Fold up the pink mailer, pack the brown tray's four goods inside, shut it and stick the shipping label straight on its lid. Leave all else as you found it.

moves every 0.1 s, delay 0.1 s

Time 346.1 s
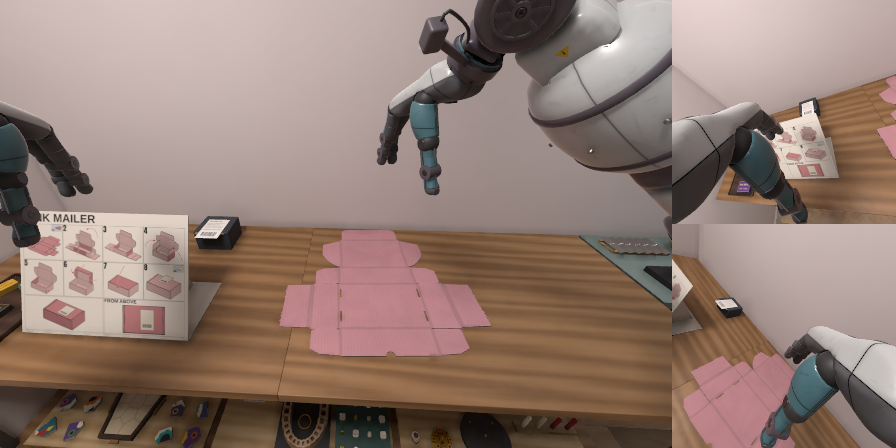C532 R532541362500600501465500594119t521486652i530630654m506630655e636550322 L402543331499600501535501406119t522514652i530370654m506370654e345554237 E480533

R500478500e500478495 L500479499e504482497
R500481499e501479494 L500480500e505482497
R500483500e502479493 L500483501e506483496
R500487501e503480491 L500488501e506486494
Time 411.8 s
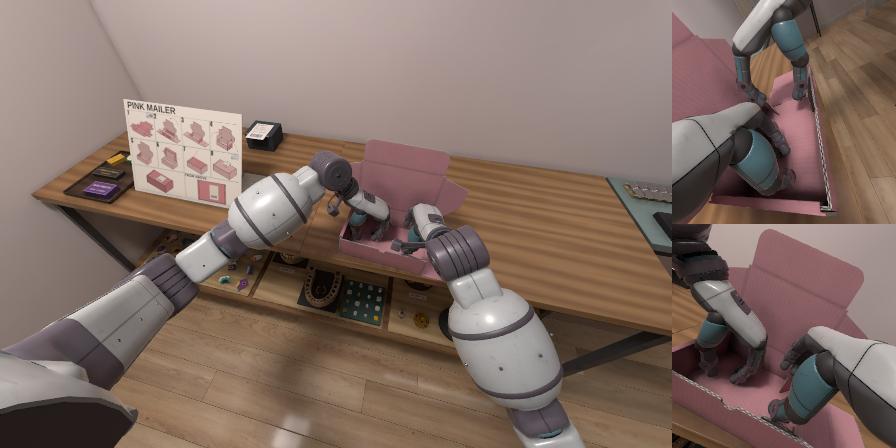C548 R551637363490594532525471592059t524519653i530598654m506598654e598646231 L524652374496600500400496493026t522468653i530423653m506419654e411621313 E514549

R538481477504508497500t498499500e517496476 Li501483503
R546496471502507498500e525494462 Li501483503m500495502
R549503469501506498500t498501500e526492455 Li501482503m500495503
R546511467504506495500t499501500e523492443 Li500481504
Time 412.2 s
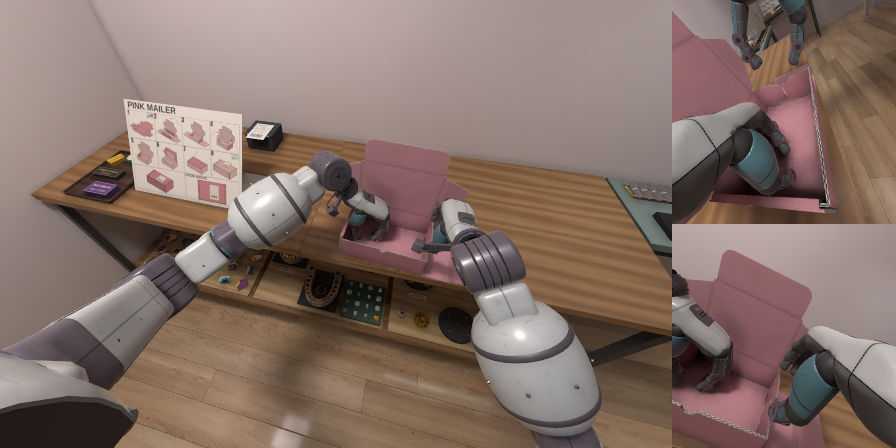C548 R565627355498592539534464587061t522517653i530598654m506598654e604645223 L524652374497600500400497493027t522467653i530422653m506418654e411621313 E514549

R542517465508505491500 Lm499495503
R535520466510504490500 Li500480504
R530520470511503490500
R521518478509503492500 Li501480503
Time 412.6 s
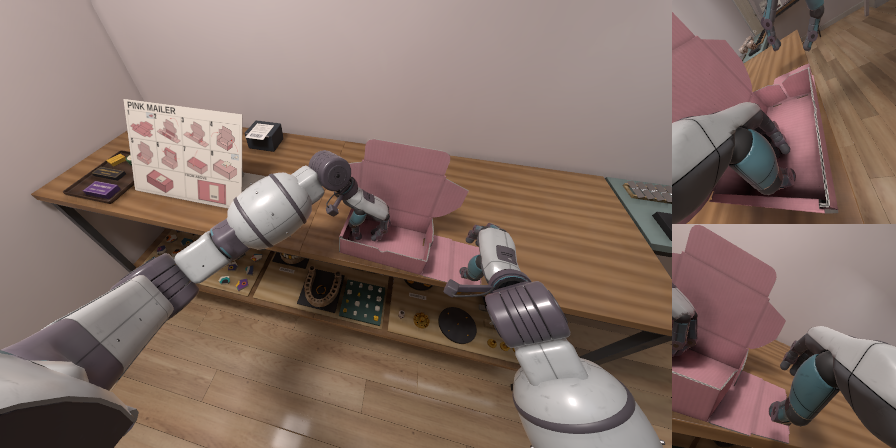C548 R583631340510587548536452580060t521518653i530598654m506598654e611641195 L524652374497600500400497493027t522467653i530421654m506418655e411621313 E514549

R514513486505502494500 Li501482502
R507508495502501496500
Li500489501m500499500
Li500492501
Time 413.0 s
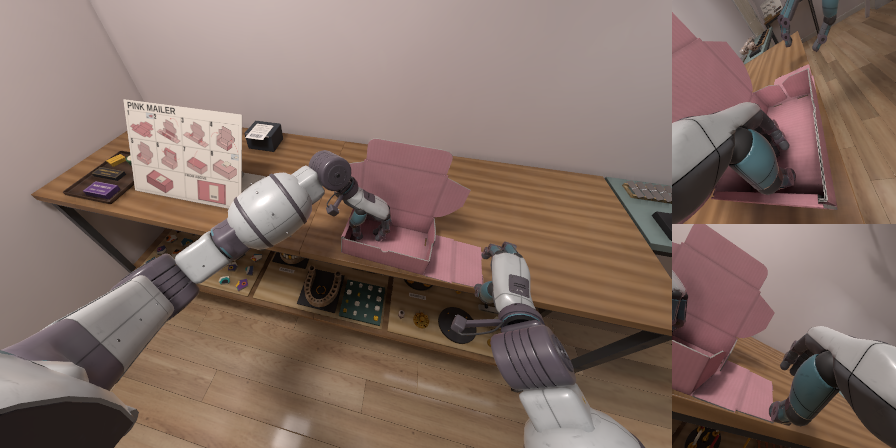C548 R590636333519581556533442574060t521518653i530598654m506598654e609639179 L524651374498600500400498493034t522467653i530410656m505414656e411621313 E514549

Li500494500m501501500
Li500495500
Li500497500m501502499
Li500498501m500502500
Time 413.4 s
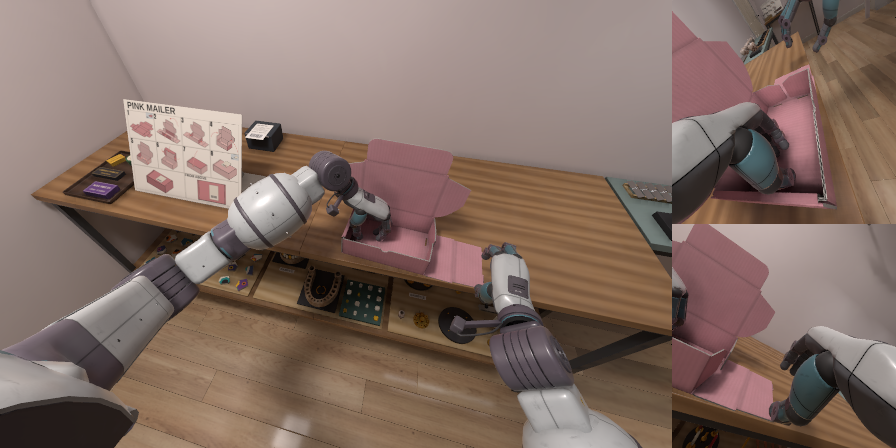C548 R590636333519581556533441574060t521518653i530598654m506598654e608639179 L525651374498600500400498493034t522467653i530410655m506415655e411621313 E514549

R501502501 Li500499501m500502500
Li500501501m500502500
Li500502501
Li500503500m500501499
Li500503500
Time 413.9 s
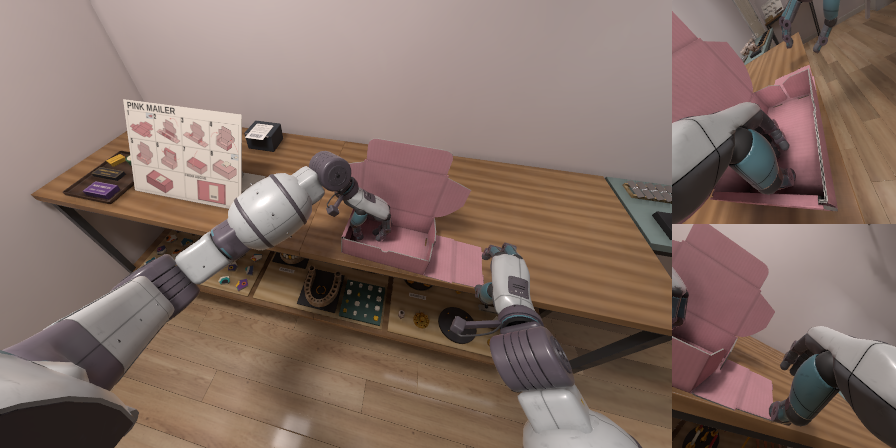C548 R590636333519581556533441574060t521518653i530598654m506598654e608639178 L525651374498600499400498492032t522467653i530412656m506418655e411621313 E514549

R501508503499499500500e504497500 L497512500i500504500
R501525508497497499500e507496501 L496506500i500505500
R501539511496496499500e506497502 L497502500i500506500
R500545509496496499500 L498502500i500508499
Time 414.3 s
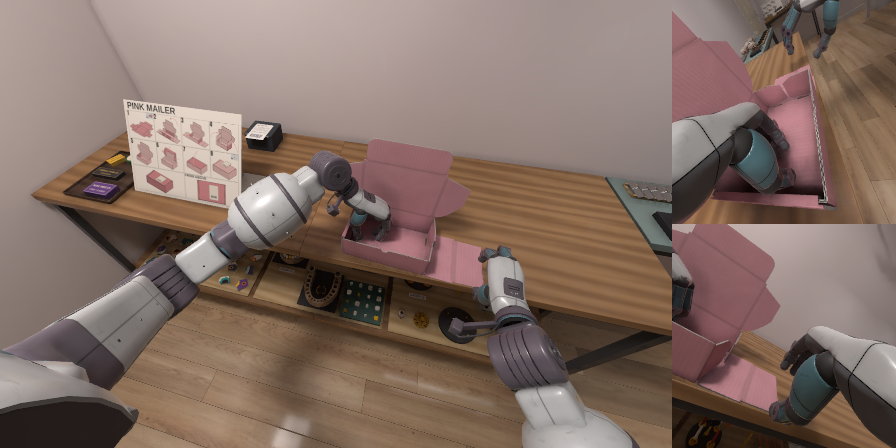C548 R591643335519582554530443577060t521518653i530598654m506598654e610638178 L524651374497600499400497492031t522467653i530412656m506418654e411621313 E514549

R500541505497497499500 Li500507499
R500529501 Li500505499
R498517498
R496508494500502501500
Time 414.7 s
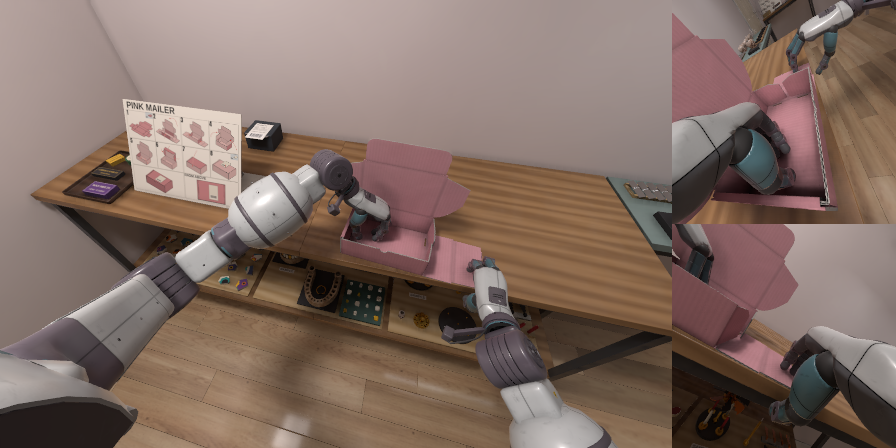C549 R591658336518584552527445579060t521518653i530598654m506599654e608639178 L524651374495600499400495493027t522467653i530420655m506418654e411620313 E514549

R492505489499505501500 Li500499500
R488503484499507500500m500496500 Li500497500
R486503482499508500500m500494499e470510487
R487503483499507500500 Li500496500
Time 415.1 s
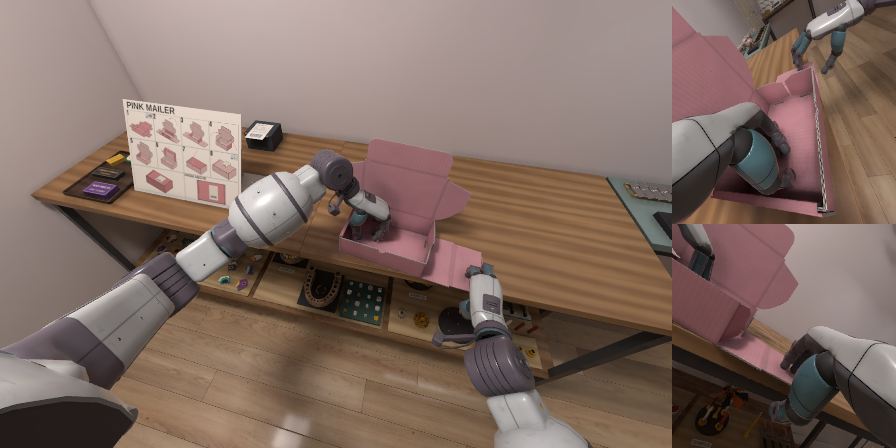C549 R587658332521583551533445577063t521518653i530599655m506603655e600642174 L524652374495600500400495493027t522467653i530420654m506418654e411620313 E514549

R493500488499505501500m500493499 L500504500
R502494494 L500510500i500499500
R507490499m500494500 L500513500
R506493501m500499500 L499513500i500499501
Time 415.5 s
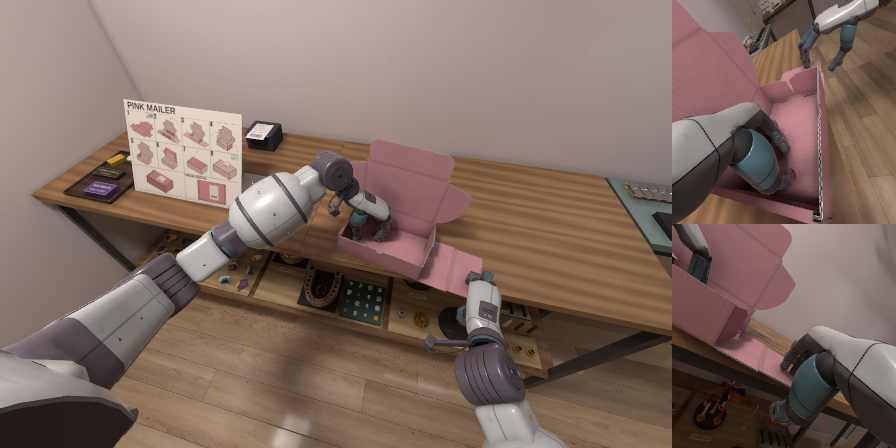C548 R586656328524584549537445575059t521518653i530598654m506596654e593645171 L524652374496600500400496493028t522467653i530419654m506418654e411621314 E514549

Rm500502500 Lm500499501
Rm500503500 Li500497502
Li500496502m499498501
Li500495502m499497501
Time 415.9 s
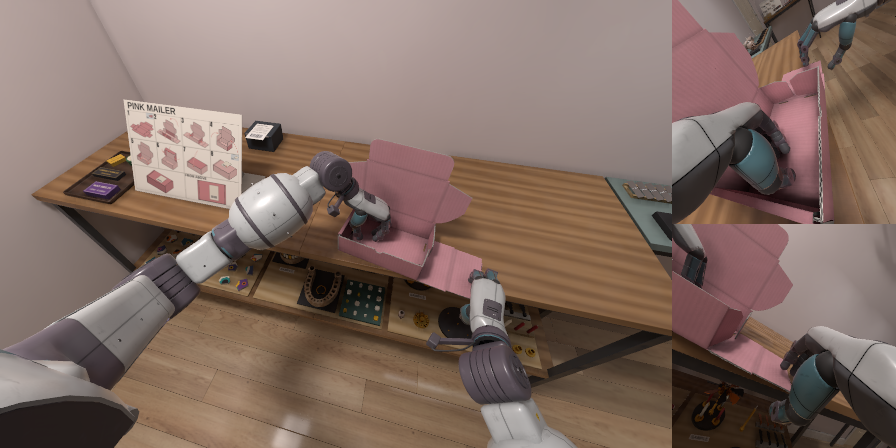C548 R587656328524584549538446575060t521518653i530598654m506597654e595644172 L525652374497600499400497493026t522467653i530420654m506419654e411621313 E514549

hold
R500500501 Li500494502
hold
Lm500497501
Li500493502
R501500502
Li500492502m501498501
R505500505503498500500 L499514500
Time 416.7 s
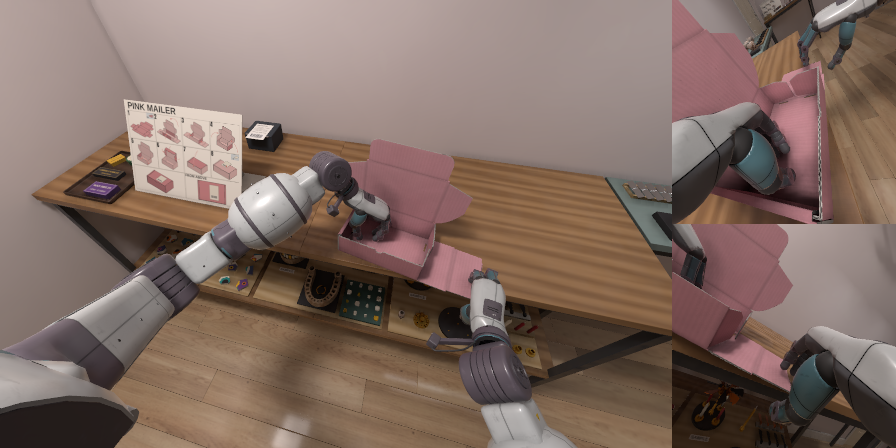C548 R587655328524584549538446575060t521518653i530598654m506598654e595644172 L524652374497600499400497493028t522466653i530420654m505418654e411621313 E514549

R510499510506496501500 L499515500
R513499516505497501500 Li500491502
R513499521
R508494517e512500515 Li500490503m500498502
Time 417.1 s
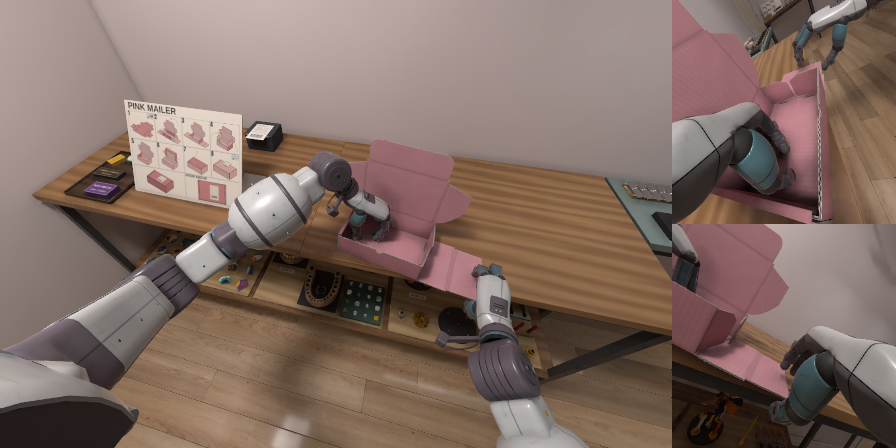C548 R591654333521581555535441573060t521518653i530598654m506598654e597643172 L524652375497600500400497493027t522466653i530420654m506418654e411621313 E514549

R503487508500500501500
R501485502501500503500 Li500489503
R502487501501501506500 Lm499497501
R501478502502507511500 L499516501i500488502
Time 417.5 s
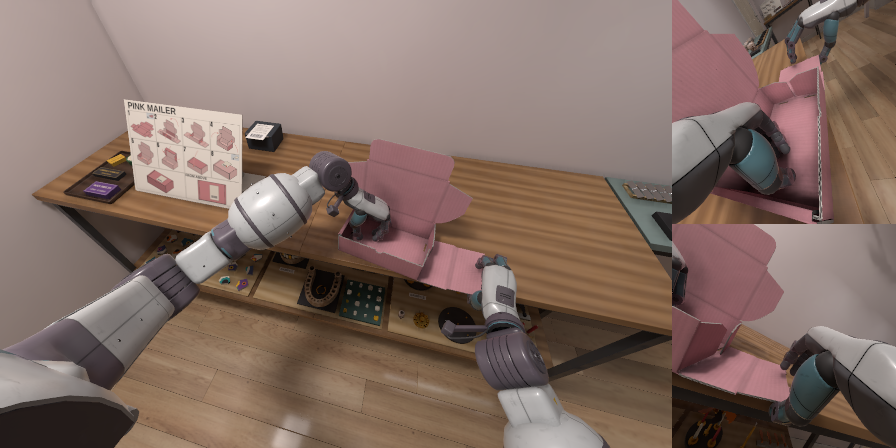C548 R592649335519581555537442572061t521517653i530598654m506598654e601642177 L524652374498600500400498493027t522466653i530420655m506418655e411621313 E514549

R498465504503513516500
R496462507501512521500e478518531 Li500487502
R494467510497507526500e495511538
R492477515491499527500e516501545 Li501487502
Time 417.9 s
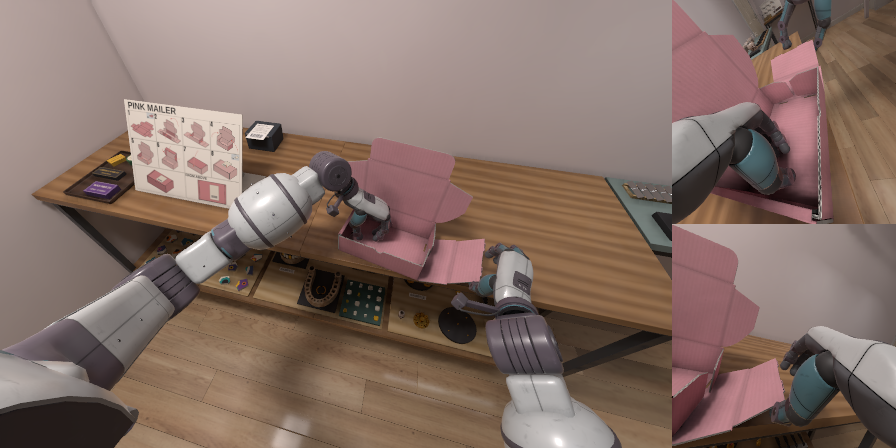C548 R591635336505583555561454564061t521517653i530598654m506598654e594647183 L525652374498600499400498493028t522466653i530419654m506417654e411621313 E514549

R489484520486490524500t501502500 Li501487503
R483488523483482517500
R476489524482476510500
R477491520486471503500t501503501 L499516500i500486503
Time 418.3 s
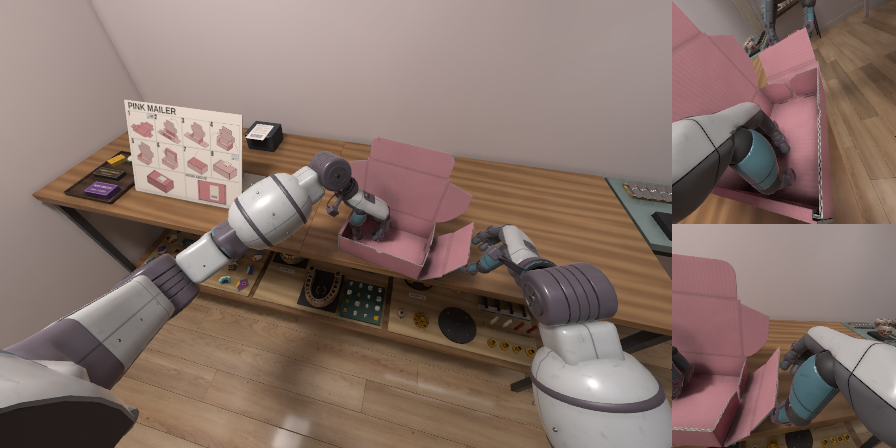C548 R582629343471589535558487581061t521517653i530598654m506598654e604646204 L524652375497600500400497493028t522466653i530419654m506417654e411621314 E514549

R481493515491468498500
R484495511494467497500t501500500 Li500485502m500499501
R484496511495466496500t500499499
R485499512497467494500
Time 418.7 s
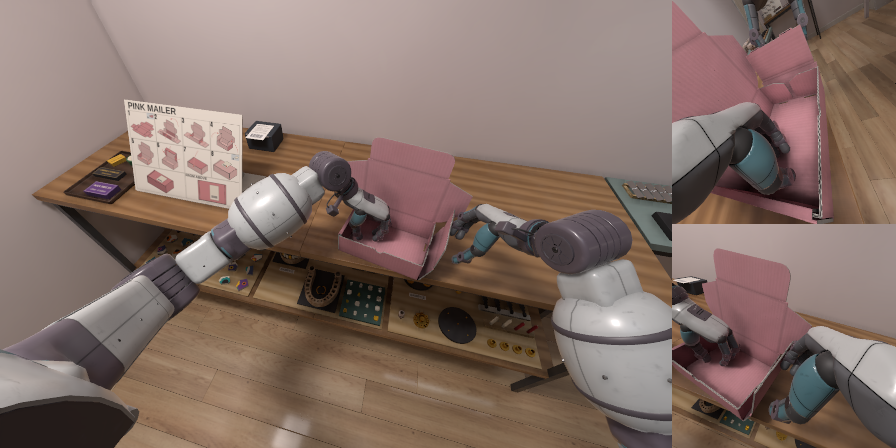C548 R573626347465593507516498599059t522519654i530598654m506598654e620635222 L524652375498600499400497493028t522466653i530419654m506417654e411621313 E514549

R487501513500468493500 Li500484503
R487503513501469492500t500499500
R488504513502470491500e505487531
R490507513505470492500i500501500 Li500484503
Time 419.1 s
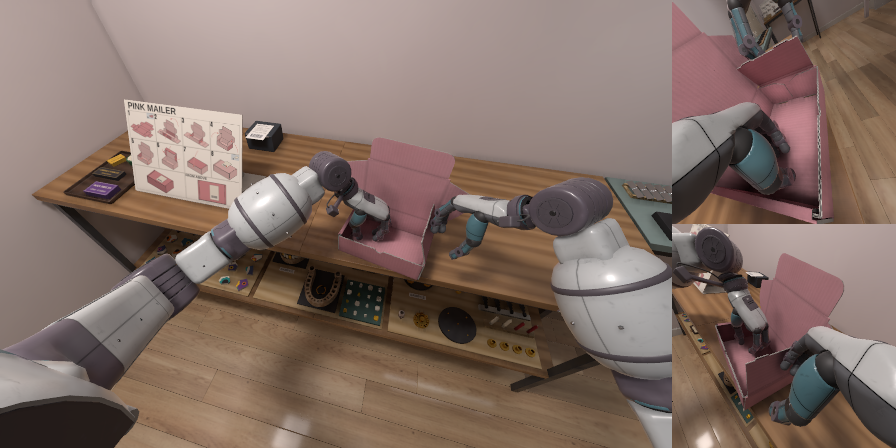C548 R568626351477597493469500595059t522518653i530597654m506598654e628626236 L524652375497600500400497493028t522466653i530419654m506417655e411621313 E514549

R491511512507470494500
R493514511508470496500 Li500483503m500500501
R494515510509470497500i501503500
R496516509510470498500i501503501
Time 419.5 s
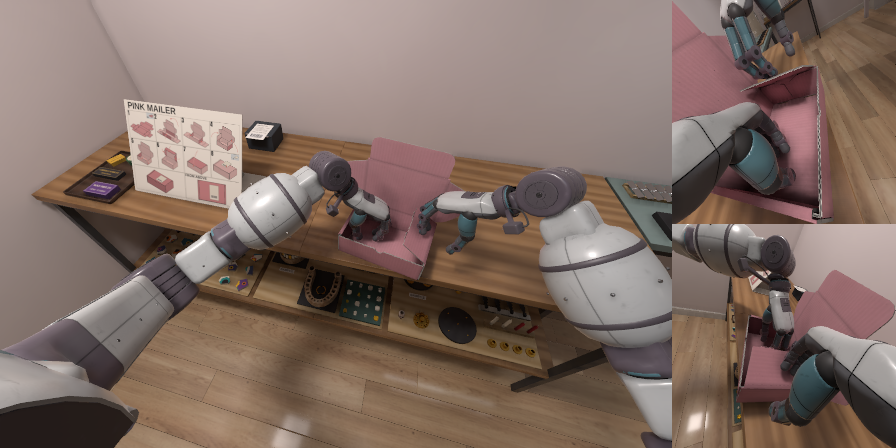C548 R565630355489599497431495572059t522518653i529597654m506598654e629622244 L524652374498600500400497493028t522466653i530419654m506417655e411621313 E514549

R498518508509471498500i501503501 Li500483503
R499519506506480498500i501503501
R500518504 Li500482503
R500513502499499499500
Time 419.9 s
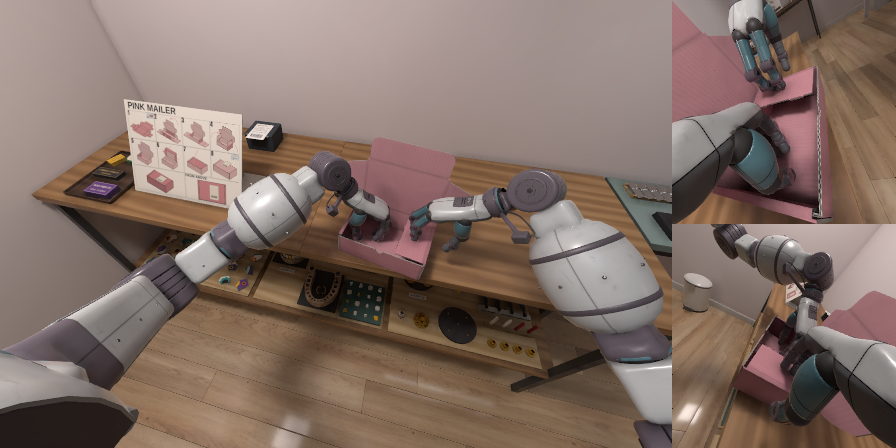C548 R564636357491599505410490543061t522518653i530600655m506597654e628621248 L524652374498600500400498493028t522466653i530419655m506417655e411621313 E514549

R501507502i499499499m500502501 Lm501501500
Ri499498499 Li500482502
hold
Rt500501500m500500501 Li500482502m500501500
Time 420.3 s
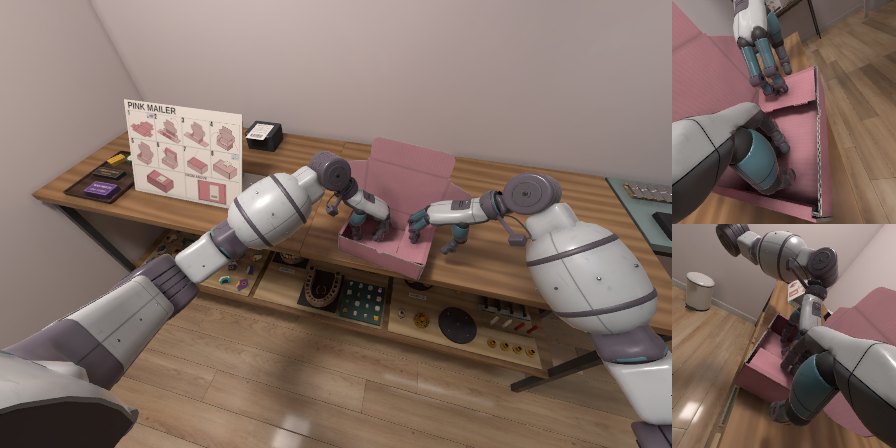C548 R564638357492600504410491543061t522518653i530598654m506598654e628621248 L524652374498600499400498493028t522466653i530418655m506417655e411621313 E514549

R500506503499500499500t500505500i500496500m500496500
R498512504499500498500t500508500i500493500m500492500
R497516504498500497500t500510500i500490500m500490500
R497518504497500496500t499500500i501500500m500501500 Li500481502
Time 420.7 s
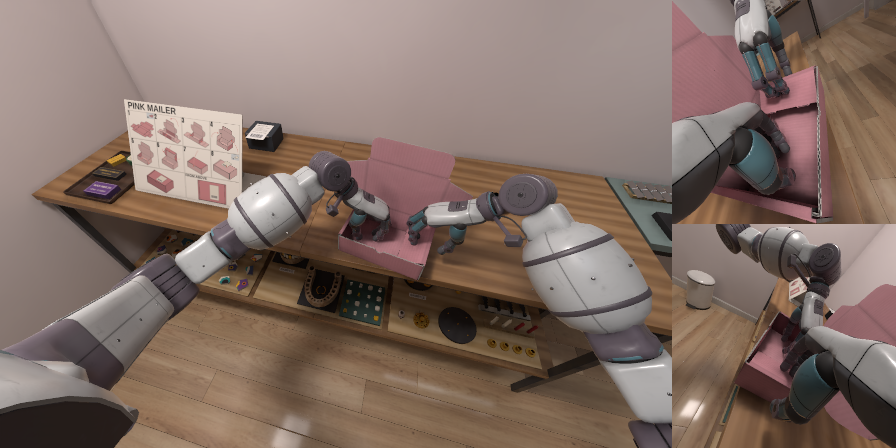C548 R563640358493600504410492543049t522523653i530593654m506593654e627621249 L524652374498600500400498493028t522466653i530418654m506417655e411621313 E514549

R496518505497500496500t500501500i500501500m500503500
R496519505497500495500 Li500481503m499501500
R496517504497500495500t500504500i500497500m500497500
R496515504497500494500t500504500i500496500 Lm499501501
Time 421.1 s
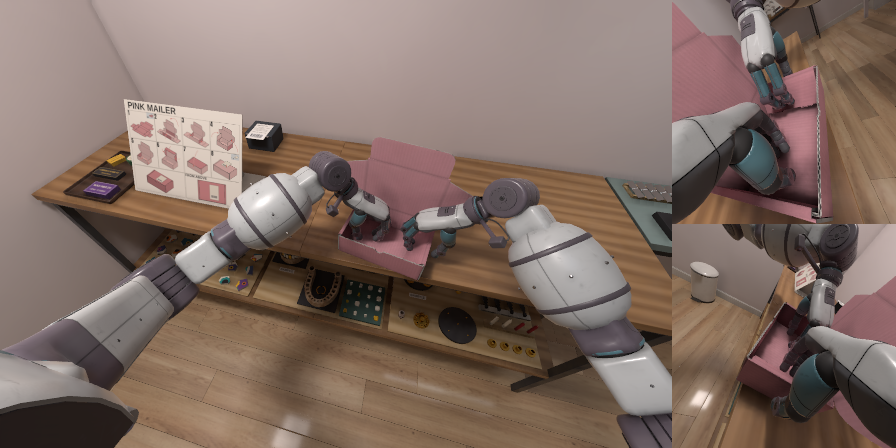C548 R561647358500600500410500543048t521525653i530593654m506594654e625622251 L524652374497600500400497493028t522466653i530418654m506418654e411621313 E514549

R498511504t500504500i500496500m500496500 Li501481503
R500506503499500498500t500503500i500496500m500497500
Rt500503500m500497500 Li501482503
Rt500504499i500497500m500497500
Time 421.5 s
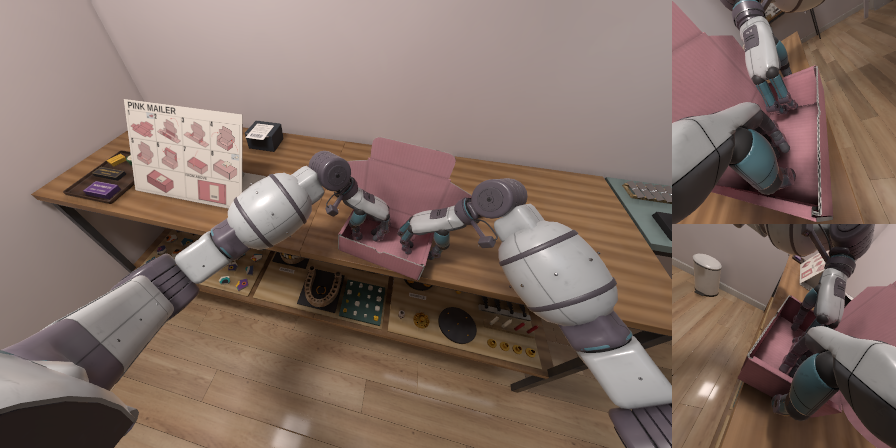C548 R561650359505600498410505543040t522529653i530589654m506590654e624622253 L524652374498600499400497493028t522466653i530418654m505419655e411621313 E514549

Rt500505499i500496499m500497500 Lm500499500
Rt500506499i500495499m500497500
R502504502t500507499i500495499m500497499 Lm501499500
R503505501t501508498i500495499m500497499
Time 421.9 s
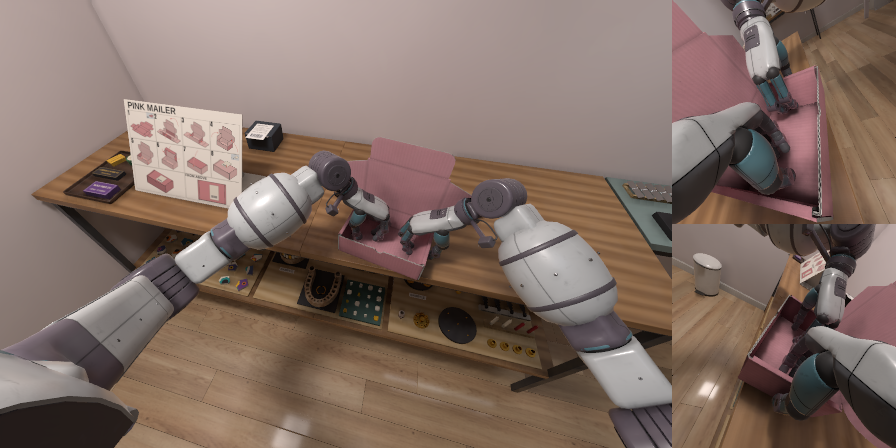C548 R561650359505600498410505543036t522531653i530586654m506588654e624622253 L524652374498600499400498493028t522466653i530418655m505418655e411621313 E514549

R504505501t501509498i500495499m500496499
R504505501i500494499 Li500481503
R504504500500500501500t500507499i500494499m500497499
R504503500501500503500t500507499i500494499m500497499 L501514498
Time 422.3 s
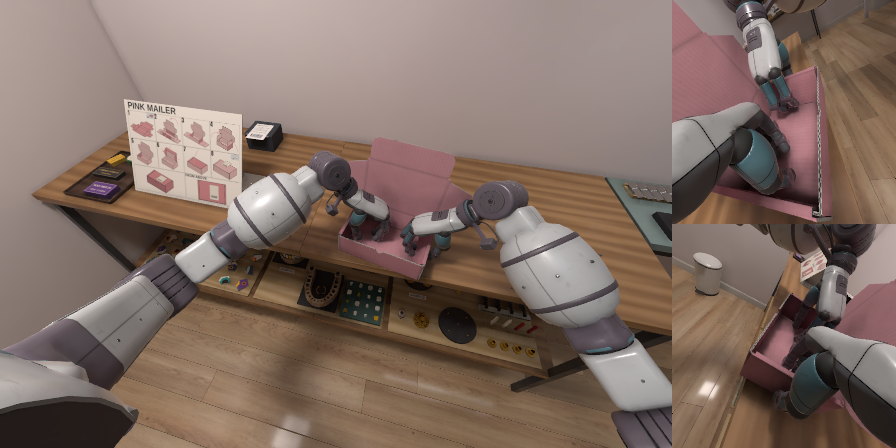C548 R562651358505600498410505543027t522536652i530583654m506584654e624622253 L524652374498600499400498493028t522466653i530418655m506418655e411621313 E514549

R505502500502500505500t500508499i500493499m500496500 L502506493501502503500i500481502
R506502499503500506500t501508498i499492498m500495499 L503494489501503503500
R506502499504500507500t501510498i499491498m500495499 L503475492i501487501
R506502498504500508500t501510498i500490498m500494499 L502456498500501502500i500504499
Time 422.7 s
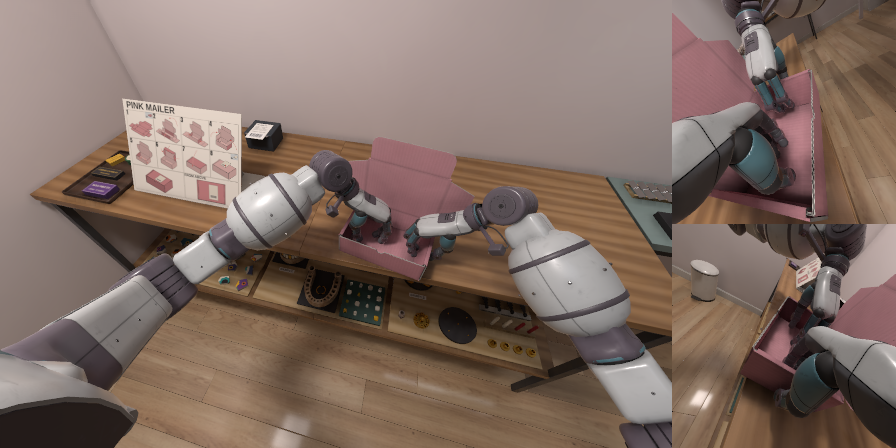C549 R563651357497600501410497543024t522539651i530582654m506583654e625623247 L524649370496600500400496496037t522466653i530401657m506418655e410621312 E514549

R504502497503500508500t501511497i500489497m500494498 L501453500i500515498
R503502499502500506500t501512497i500488497m500493498 L494462501i500515498
R503502506501499503500t501514497i500488497 L475474508i500510499
R502502514501496501500i500487497m500493498 L458483515500499499500
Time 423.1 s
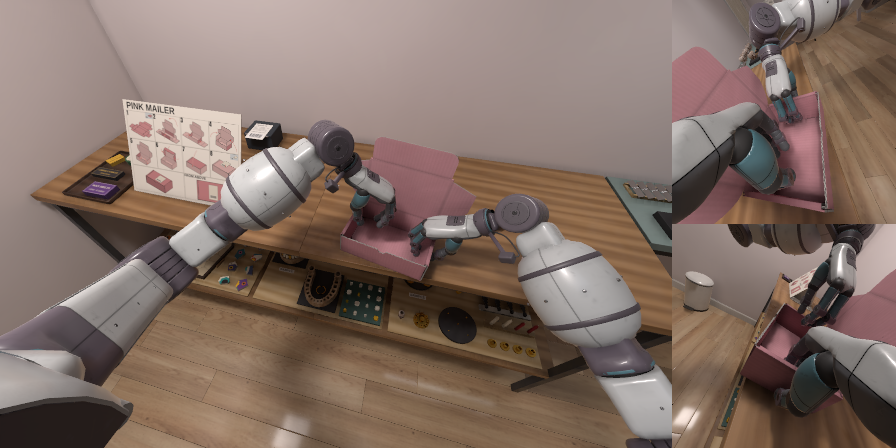C549 R564651357488599505411486543021t522540652i530581654m506582654e625625243 L522631371495600500400495496030t522467653i530415655m506418655e410614319 E514549

R502502524500493500500t501516496i499486496m501492498 L450489519499496498500
R503502531500491500500t501517495i499485495m501492497 L450490522499492496500
R505503535500491500500t501518494i499484495m500491497 L452492526499486493500
R505502533500491500500 L453493528499482491500
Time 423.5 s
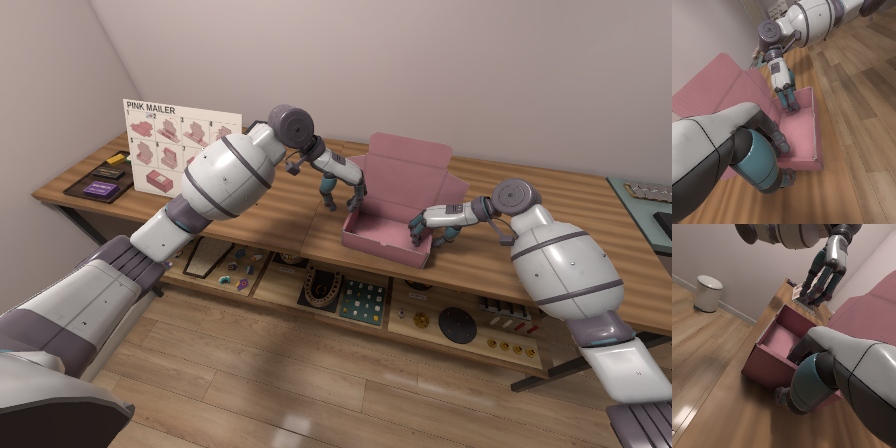C549 R566651368487599505407486533016t522542652i529578654m506579654e623623253 L502625380499600500401499487029t522467653i530418655m506418655e397610315 E514549

R503501525500493500500t502517494i500486495m500492497 L453493528499481491500
R501501517500495500500 L455493527499482491500
Rt502518494i500487496 L459494524499483492500
Rt502517494i500487496m501494498 L466495520500486494500
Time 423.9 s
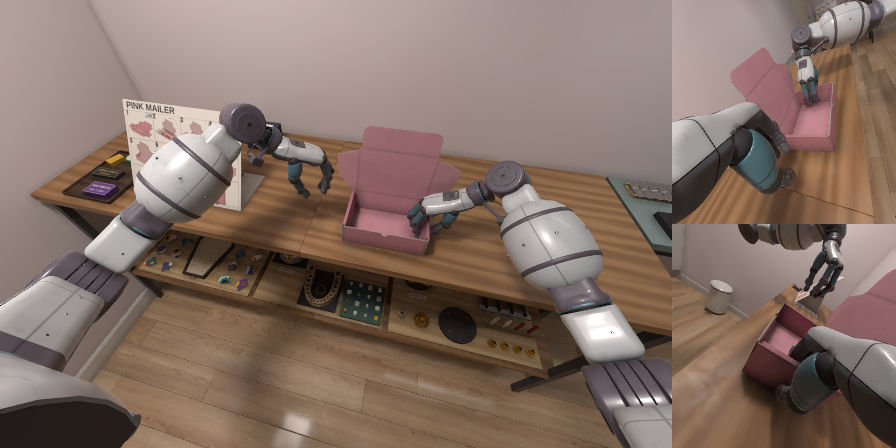C549 R567651378486599503404486524007t522547650i530573652m506575652e618618266 L483621391514599499409512461029t522467653i530418655m506418655e383609306 E514549

R501501499t502517494i500487495m500494498 L477497513500490496500
Rt502517494i500486495m500494498 L487499507500494497500
Rt502519493i499485495m500493498 L495500504
Rt502520492i499484494
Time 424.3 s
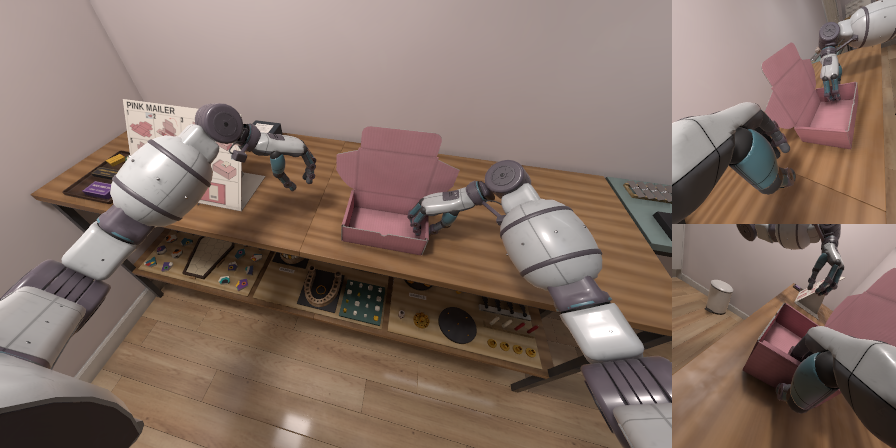C549 R567651378486599503404486524004t522548650i530572653m506573652e617618267 L474619397520598501416518449029t522467653i530418655m506418655e377609301 E514549

Rt502521492i499483494m501491497
Rt503523491i500482493
Rt503524491i500481493m500490496
Rt503525490m500490496
R500501499
hold
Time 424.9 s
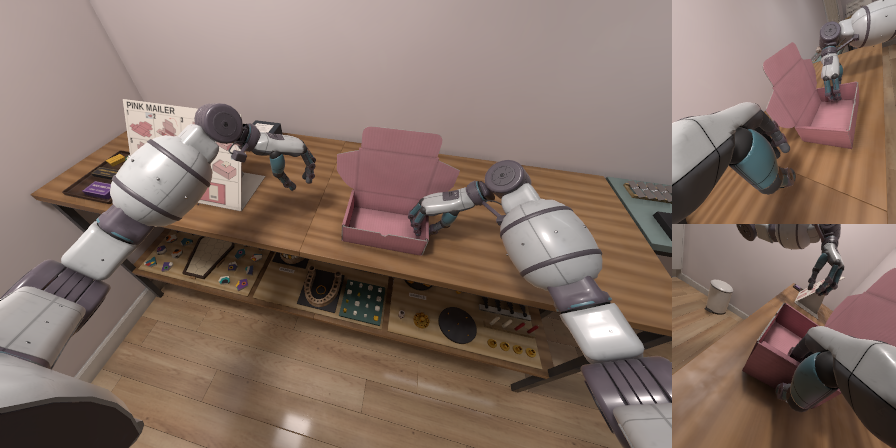C549 R567651378486599503404486524004t522548651i530571654m506572653e617618266 L474619397520598502416518449029t522467653i530418655m506418655e377609301 E514549

R500502499
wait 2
R502502500500499502500t502517494i499487495m500493497 L500501500
R503501501501499503500t500504499i500497499m500498499
Rt500499500i500501500m500501500
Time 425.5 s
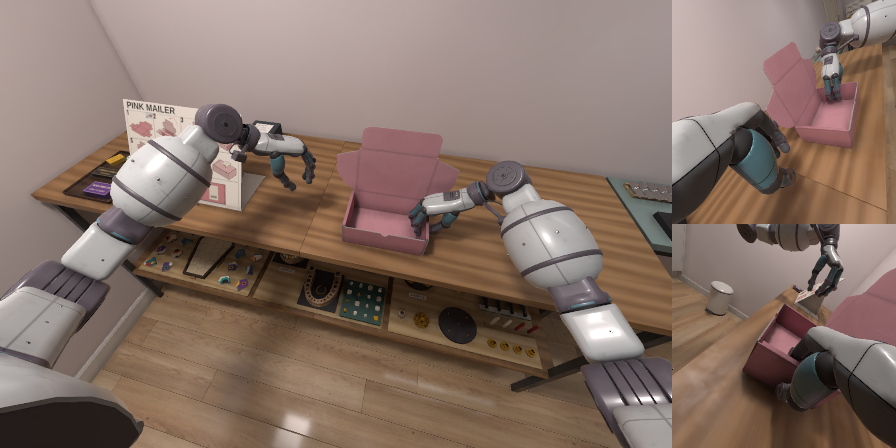C549 R568651378485599503404484523004t522548651i530571654m505573653e618618266 L474620397520598501416518449029t522467653i530418655m506418655e377609301 E514549

R500501501500500501500
R499498501t500499500m500501500
R498493501i500500499
R499476501t500497500i500503500m500503500
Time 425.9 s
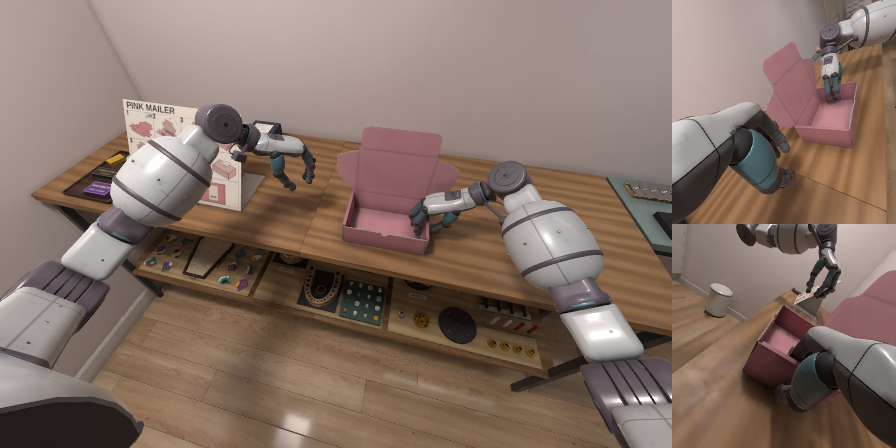C549 R567650378483599504404483523009t522545652i530574654m506575654e617618266 L474620397520598501416518449029t522467653i530418655m506418655e377609301 E514549

R500460500t500490500i500508500m500507500
R502455500501500502500t500489501i500509500m500507500
R504463498501500505500t500492501i500505500
R512481496501500507500t500497501i500501501
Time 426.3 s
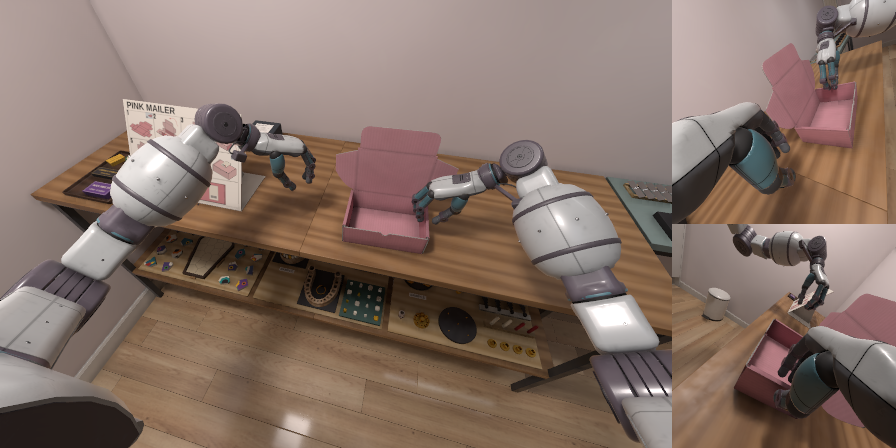C549 R568635378481598505405481523026t522536652i530582654m505582654e620615269 L474620397520598502416518449029t522467653i530418655m506418655e377609301 E514549

R519498495501500508500
R515506496
R507503499500500502500 L500500500
R500500500
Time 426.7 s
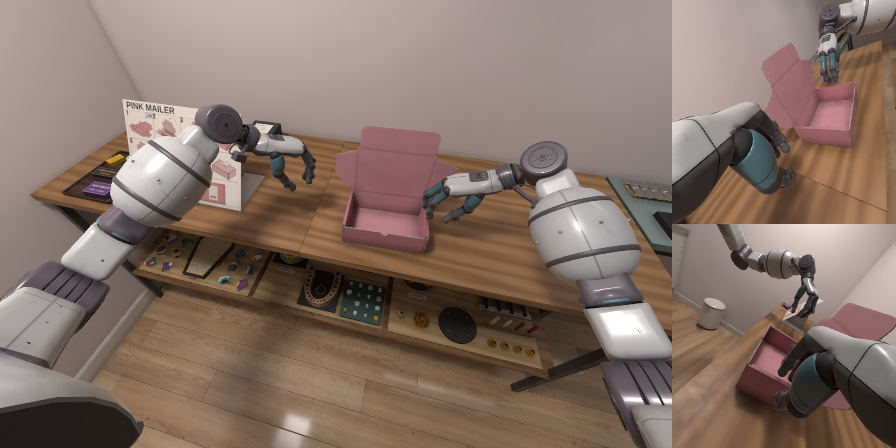C549 R573632377473596506407472523028t521534653i530582655m505582654e621615265 L474620397520598501416518449029t522467653i530418655m506418655e376609301 E514549

hold
hold
hold
R499505503500498500500
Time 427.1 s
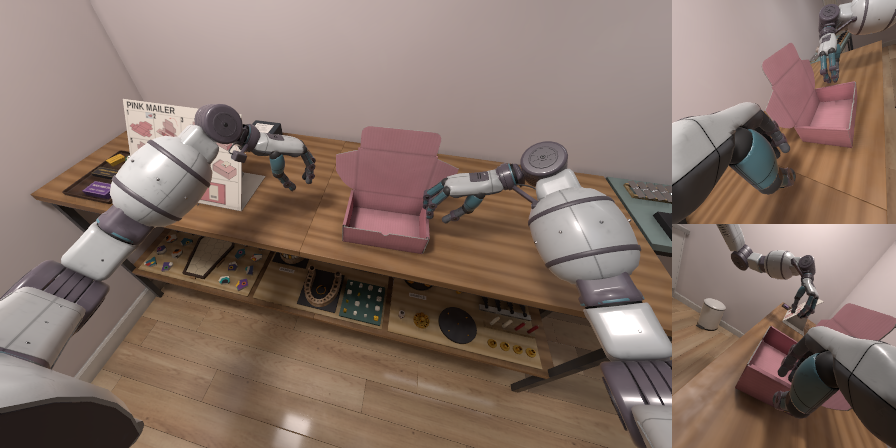C549 R573632377473596506407472523028t521534653i530582655m505582654e622615266 L474620397520598501416518449029t522467653i530418655m506418655e377609301 E514549

R497510506500497500500
R497513505500498500500
R499514502
R500513500m500500501
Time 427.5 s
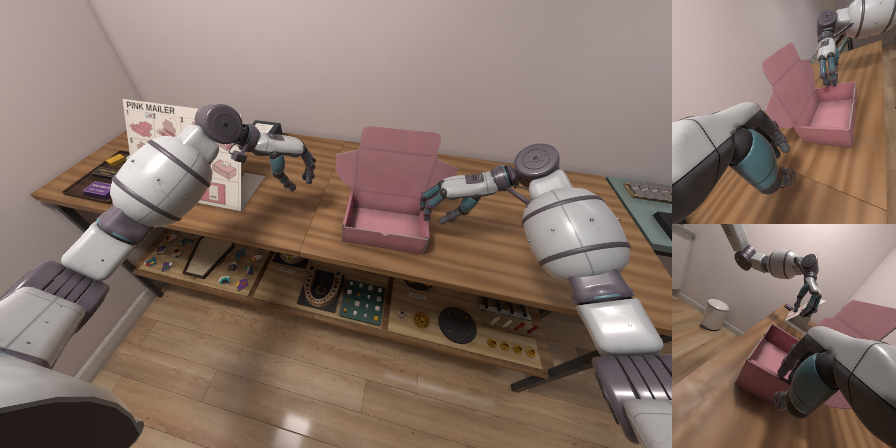C549 R572636378472596505406472520028t521534653i530582655m506582653e620615267 L474620397520598501416518449029t522467653i530418655m506418655e377609301 E514549

R501516500
R500516500i500501500m500500503
hold
hold
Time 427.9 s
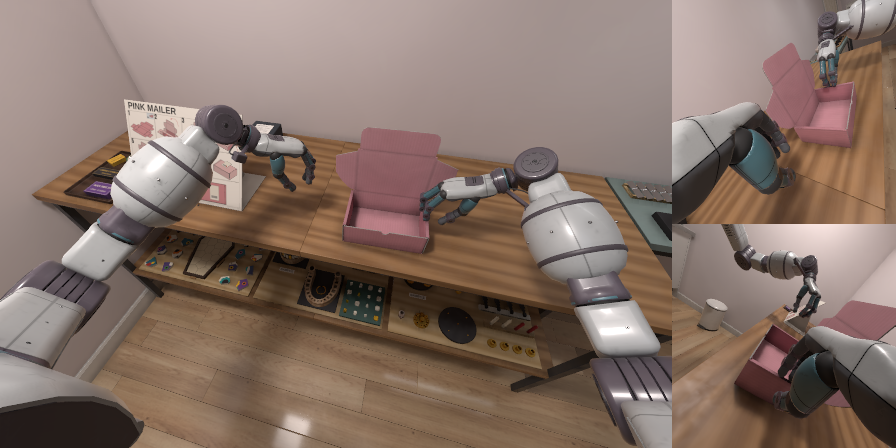C548 R572637379471595507407470519028t521534653i530582655m506582652e620616268 L474620397520598502416518449029t522467653i530418655m506418655e377609301 E514549

Ri499500500m500500504
R501512500 L497499501500499500500t500502500i500498500m499498500
R501498500m500500505 L478495492500493501500t500505500i500494500m499494500
R503483499 L458491482499487502500t500508500i500491500m500491500
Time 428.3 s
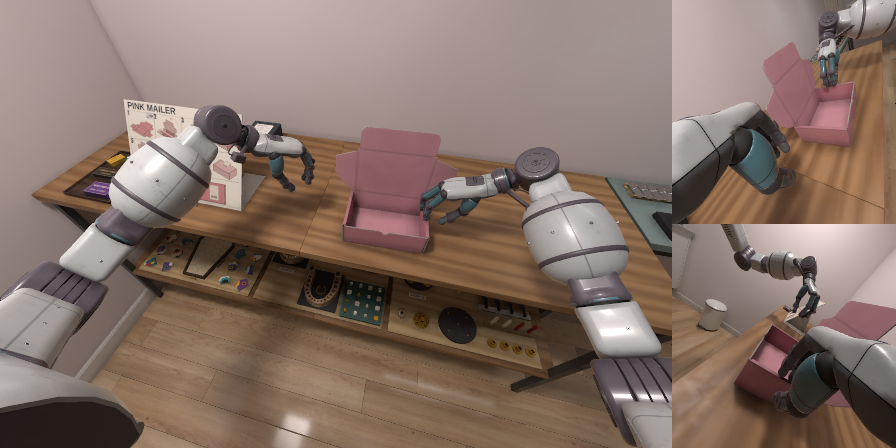C548 R572636379471595507407470519028t521534653i529582655m506583654e619616267 L472620396519598502416517448031t522468653i530417655m506417655e376609301 E514549

R518473492 L447487476500485502500t500510500i500490500m500490500
R536469483i501500500m500500498 L445486474500485502500t500511500i500490500m500489500
R547478476499506499500 L447489477499485502500t500511500i500490500m500489500
R548488475498512499500m500500498 L450492481499485503500t500511500i500489500m500489500
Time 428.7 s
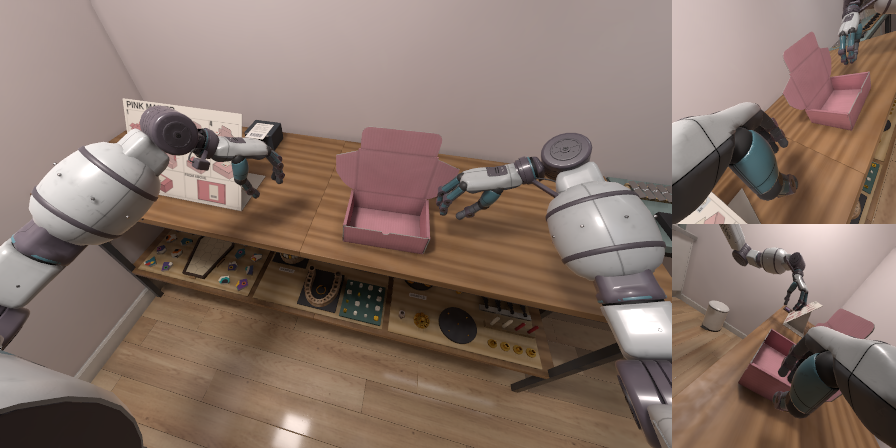C549 R583625374473596506406472521028t521534653i530582655m506582656e626612265 L450614386516599506430515430056t521480653i530404655m506403655e358600284 E514549

R549494474496515500500 L447496488499486503500t500511500i500489500m500490500e469475462
R549496474496517500500 L442497494499488502500t500512500i500489500m500490500e476481464
R549497472497518499500 L439500498499489502500t500512500i500490500m500489500e483488467
R549498471497518499500 L438501501499488502500t500510500i500491500m500490500e489495471
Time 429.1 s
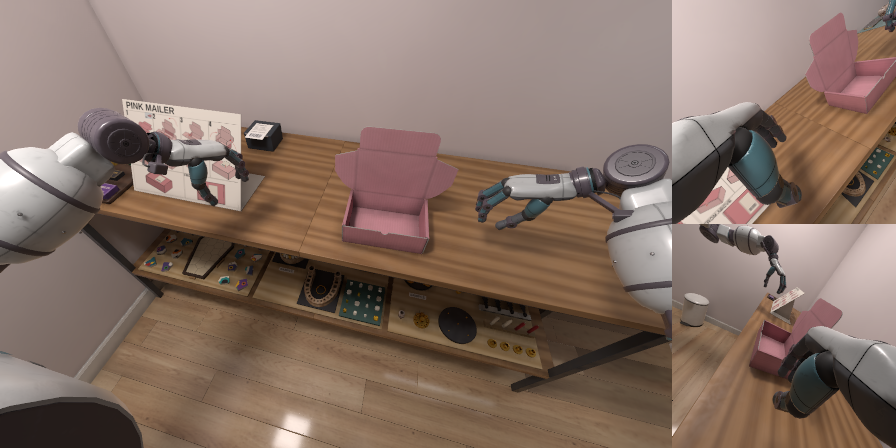C549 R604622362475597508414474544028t521534653i530582655m506582655e636611248 L426612381512599508444513418084t521494653i530389655m506390655e344590267 E514549

R551498471496518499500 L439501502499488502500e494502474
R551499472496518499500 L439502503499488503500e497504478
R551497473497518499500 L439502503499488503500e499505481
R550498472497518499500 L439502503499488503500e500506483
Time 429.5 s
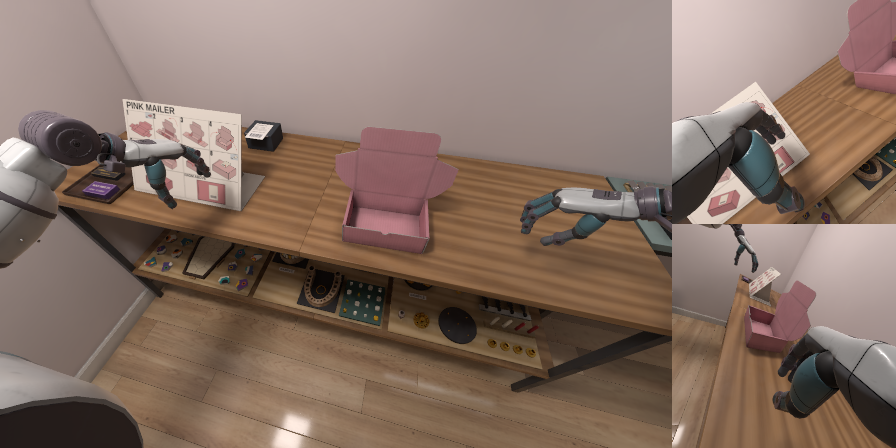C549 R626621350479597510428478566028t521534653i530582655m506582655e646607228 L400612382508599509459512409100t521502653i530382655m506382655e340590255 E514549

R550499471496518499500 L438503502499488503500
R549498472497518499500 L439502503499488502500
R533499481498512499500 L443503503499489502500
R513500493 L450503502499491503500
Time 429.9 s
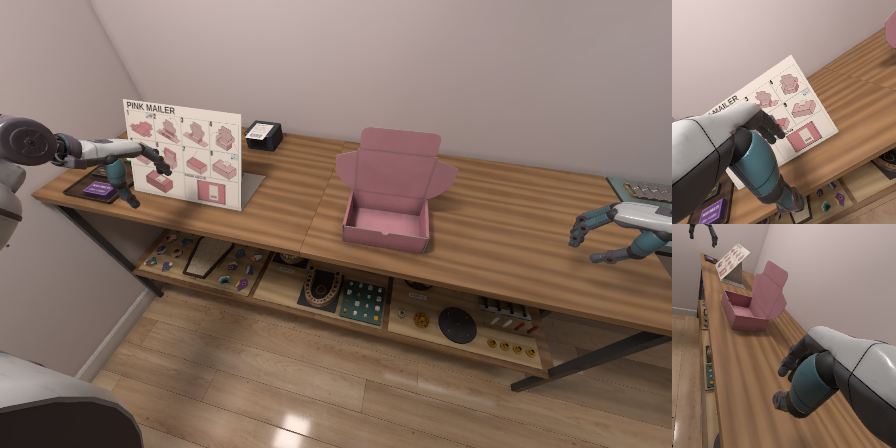C549 R647620339483598511448482584028t521534653i530582655m506582655e652601209 L374612383505599509475510404100t521502653i530382655m506382655e341593248 E514549

L463503502499493502500
L476503503499495501500
R499501500 L488502501
hold
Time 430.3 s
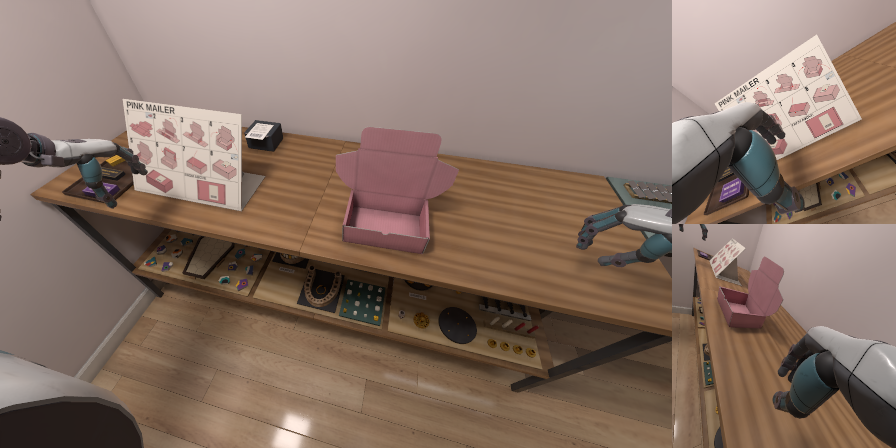C549 R648620338483598510449482584028t521534653i530582655m506582655e653599206 L361612384502600509484509402100t521502653i530382655m506382655e341593246 E514549

L500501499
hold
hold
hold
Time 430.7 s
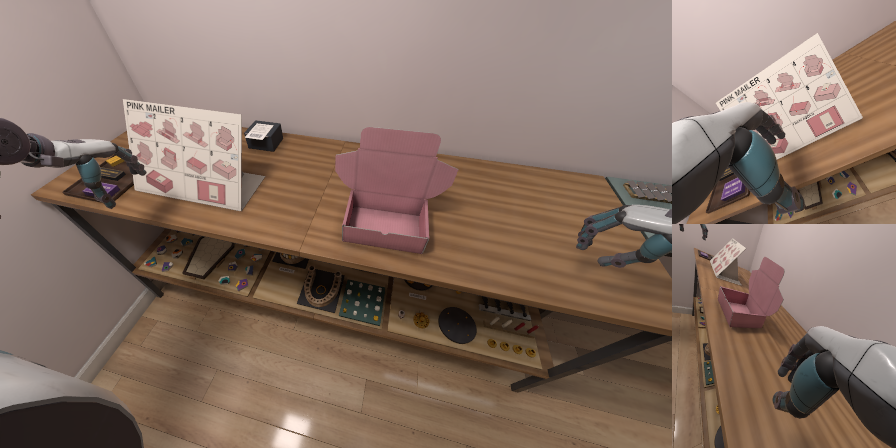C549 R648620338484598510449482584028t521534653i530582655m506582655e653599206 L360612384502600509484509402100t521502653i530382655m506382655e341593246 E514549

R500500501
hold
hold
hold
B501502500
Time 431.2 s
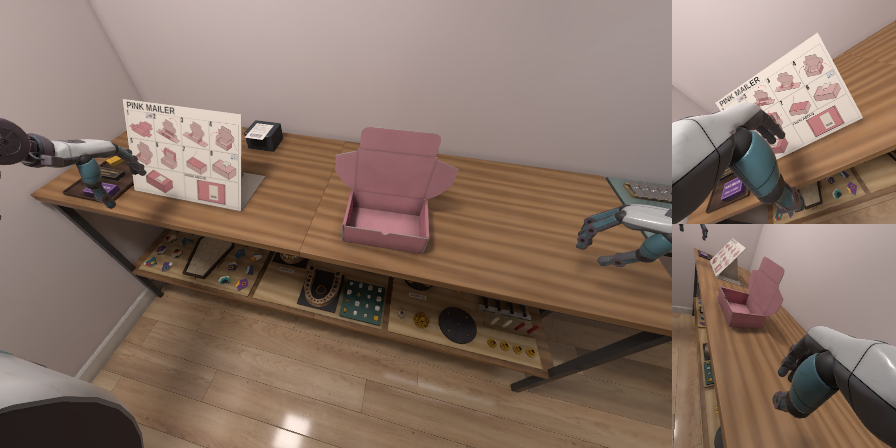C549 R648620338483598510449483584028t521534653i530582655m506582655e653599207 L360612384502600509484509402100t521502653i530382655m506382655e341593246 E514549

B502506500
B503512500
B505518500
R497499501 B507523500
